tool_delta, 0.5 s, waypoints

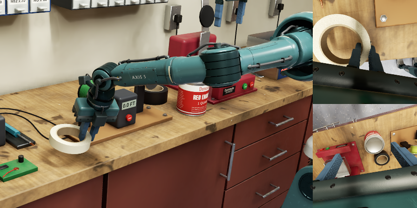R 268 303 1630, 0 100 0, -70 0 -71, 110. L -142 579 1237, -25 93 26, 89 11 45, 17. Camera 647, 3 35 93, 100 -9 0

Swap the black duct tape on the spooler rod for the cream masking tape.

R500500500 L484545446519535521483
